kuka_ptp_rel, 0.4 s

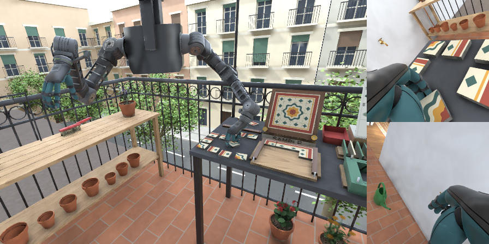R joints 33 26 -14 116 25 -104 23, 557 -243 375, 0 0 -100, 100 0 0, 96, tips 15 -12 123, 21 106 124, 4 106 125, -13 107 122. L joints -43 38 22 98 87 -62 -89, 240 452 14, 0 0 -100, -51 86 0, 50, tips 16 -14 124, 23 -79 125, 6 -79 125, -10 -40 64. Torso joints 486. Base. Camera 1209 273 533, -93 -10 -36, -8 99 -6

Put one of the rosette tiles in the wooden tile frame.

R: PTP_REL {A1 0.03, A2 -0.05, A3 -0.05, A4 -0.04, A5 -0.03, A6 0.02, A7 0.03}
L: PTP_REL {A1 -1.02, A2 0.31, A3 1.19, A4 1.45, A5 0.22, A6 -0.48, A7 0.91}
L: GRIP(34.1)
L: SET_thumb({thumb_x -1.6, thumb_y 3.9, thumb_z 0.8})
L: SET_index({index_x 0.6, index_y -0.5, index_z -0.3})
L: SET_middle({middle_x 0.4, middle_y 0.5, middle_z -0.4})
L: SET_ring({ring_x 0.0, ring_y -0.1, ring_z -2.8})
